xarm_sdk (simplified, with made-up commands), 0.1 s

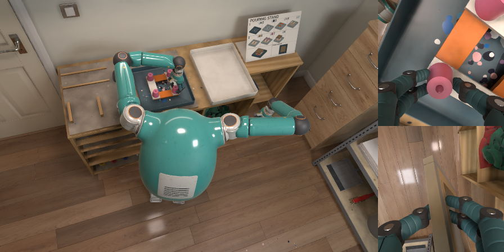R 302 -528 -14, 1 0 -100, 96 27 1, 8, tips 0 -13 144, 12 13 145, -12 11 146. L 437 34 86, -1 0 -100, 64 77 0, 27, tips 0 22 145, 12 -23 146, -12 -22 146. Base. Camera -543 93 1476, 46 -10 -88, 3 -99 13
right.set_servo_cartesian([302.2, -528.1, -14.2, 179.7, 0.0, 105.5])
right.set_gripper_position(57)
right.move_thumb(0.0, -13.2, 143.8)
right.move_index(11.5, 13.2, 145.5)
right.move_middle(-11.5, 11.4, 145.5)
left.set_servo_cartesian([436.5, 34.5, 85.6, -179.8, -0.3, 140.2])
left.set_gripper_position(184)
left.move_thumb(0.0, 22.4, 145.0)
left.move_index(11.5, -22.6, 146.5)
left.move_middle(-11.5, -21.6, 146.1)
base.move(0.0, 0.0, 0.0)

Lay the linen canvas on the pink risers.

right.set_servo_cartesian([302.3, -528.2, -13.9, 179.6, 0.2, 105.5])
right.set_gripper_position(2)
right.move_thumb(0.0, 6.0, 134.6)
right.move_index(11.5, -4.2, 138.1)
right.move_middle(-11.5, -1.6, 139.5)
left.set_servo_cartesian([436.5, 34.5, 85.3, -179.9, -0.3, 140.2])
left.set_gripper_position(85)
left.move_thumb(0.0, 8.4, 140.5)
left.move_index(11.5, -10.8, 143.0)
left.move_middle(-11.5, -10.9, 143.2)
base.move(0.0, -0.1, 0.0)
